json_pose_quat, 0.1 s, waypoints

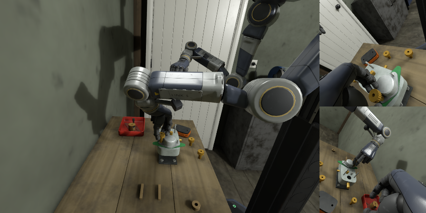R 396 -257 227, 16 27 -95, 48 82 31, 10, tips 15 29 125, 15 65 125, 6 43 74, -10 40 66, -21 39 59. L 490 37 114, 0 0 -100, 56 83 0, 27, tips 15 -26 124, 24 -69 126, 6 -68 125, -10 -42 57, -22 -41 52. Base. Camera 534 518 430, -6 -92 -39, -100 4 6
{"right": {"position": [0.396, -0.257, 0.227], "rotation": [0.041, 0.257, 0.954, 0.150], "gripper": 0.010, "thumb": [0.015, 0.029, 0.125], "index": [0.015, 0.065, 0.125], "middle": [0.006, 0.043, 0.074], "ring": [-0.010, 0.040, 0.066], "little": [-0.021, 0.039, 0.059]}, "left": {"position": [0.490, 0.037, 0.114], "rotation": [0.001, -0.295, -0.956, 0.000], "gripper": 0.027, "thumb": [0.015, -0.026, 0.124], "index": [0.024, -0.069, 0.126], "middle": [0.006, -0.068, 0.125], "ring": [-0.010, -0.042, 0.057], "little": [-0.022, -0.041, 0.052]}, "base": [0.000, 0.000, 0.000]}

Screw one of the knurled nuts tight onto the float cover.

{"right": {"gripper": 0.011, "thumb": [0.015, 0.028, 0.125], "index": [0.014, 0.066, 0.126], "middle": [0.006, 0.044, 0.074], "little": [-0.021, 0.038, 0.059]}, "left": {"position": [0.490, 0.036, 0.115], "gripper": 0.029, "index": [0.024, -0.068, 0.126], "middle": [0.006, -0.069, 0.125], "ring": [-0.010, -0.041, 0.063], "little": [-0.021, -0.040, 0.057]}, "base": [0.000, 0.000, -0.001]}
